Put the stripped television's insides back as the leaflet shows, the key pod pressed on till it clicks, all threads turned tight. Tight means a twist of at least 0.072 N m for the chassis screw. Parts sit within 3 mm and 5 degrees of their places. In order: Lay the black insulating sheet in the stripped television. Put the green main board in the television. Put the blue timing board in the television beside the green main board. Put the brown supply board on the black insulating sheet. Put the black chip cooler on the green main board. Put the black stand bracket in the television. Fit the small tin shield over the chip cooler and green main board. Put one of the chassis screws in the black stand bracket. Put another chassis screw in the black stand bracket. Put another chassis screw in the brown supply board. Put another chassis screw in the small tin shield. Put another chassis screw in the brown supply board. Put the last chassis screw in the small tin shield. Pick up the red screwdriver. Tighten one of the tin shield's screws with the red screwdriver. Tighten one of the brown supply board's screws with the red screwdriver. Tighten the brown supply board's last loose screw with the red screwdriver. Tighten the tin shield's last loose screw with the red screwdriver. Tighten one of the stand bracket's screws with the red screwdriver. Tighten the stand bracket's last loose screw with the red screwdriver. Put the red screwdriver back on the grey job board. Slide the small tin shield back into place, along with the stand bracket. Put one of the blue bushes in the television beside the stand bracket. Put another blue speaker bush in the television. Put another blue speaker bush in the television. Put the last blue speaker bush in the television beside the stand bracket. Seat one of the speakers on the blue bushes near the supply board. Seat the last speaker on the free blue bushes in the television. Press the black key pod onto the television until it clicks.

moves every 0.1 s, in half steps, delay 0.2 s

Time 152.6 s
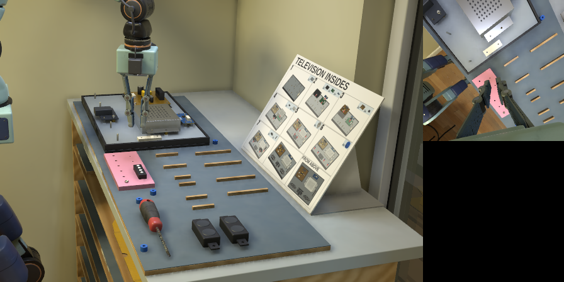C521 R460635628500600501600500498017e394510647

R500502392
R498512394
R499524398
R499544424
R499556452
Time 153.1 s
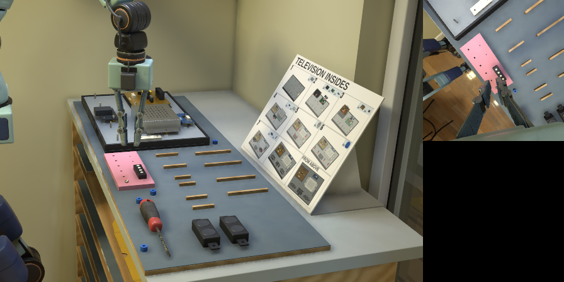C521 R459638598500600501600500498017e403513638

R498548478
R500528494
R500514500e510506505
R500506500
hold
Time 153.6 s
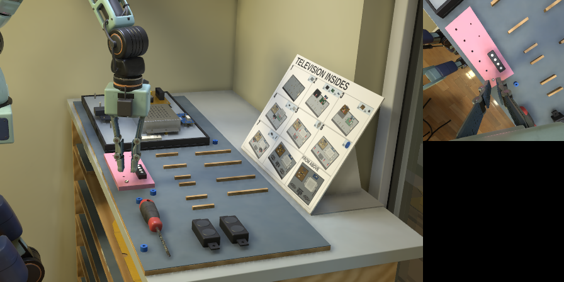C521 R459648592500600500600500498017e411518634

hold
hold
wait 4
R500516500
R498532498
R498534498
